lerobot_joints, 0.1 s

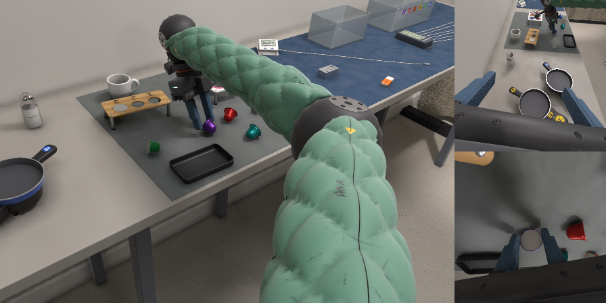R joints 80 13 -84 54 -108 107 -20, 971 -98 28, -19 -32 -93, 87 -50 0, 36. L joints 4 68 15 126 -87 61 -22, 652 425 274, 61 -59 -54, -75 -64 -14, 110. Torso joints 629. Camera 167 -215 560, 79 5 -61, 11 -99 6
{"right_j1.pos": 79.6, "right_j2.pos": 13.3, "right_j3.pos": -83.9, "right_j4.pos": 54.0, "right_j5.pos": -108.0, "right_j6.pos": 106.9, "right_j7.pos": -20.4, "right_grip.pos": 33, "left_j1.pos": 4.1, "left_j2.pos": 67.9, "left_j3.pos": 14.7, "left_j4.pos": 126.3, "left_j5.pos": -86.9, "left_j6.pos": 61.1, "left_j7.pos": -22.1, "left_grip.pos": 100, "t1.pos": 629.2}

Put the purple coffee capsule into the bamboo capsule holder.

{"right_j1.pos": 79.9, "right_j2.pos": 14.4, "right_j3.pos": -82.5, "right_j4.pos": 55.7, "right_j5.pos": -107.2, "right_j6.pos": 106.1, "right_j7.pos": -18.8, "right_grip.pos": 25, "left_j1.pos": 4.1, "left_j2.pos": 67.9, "left_j3.pos": 14.7, "left_j4.pos": 126.3, "left_j5.pos": -86.9, "left_j6.pos": 61.1, "left_j7.pos": -22.1, "left_grip.pos": 100, "t1.pos": 629.2}
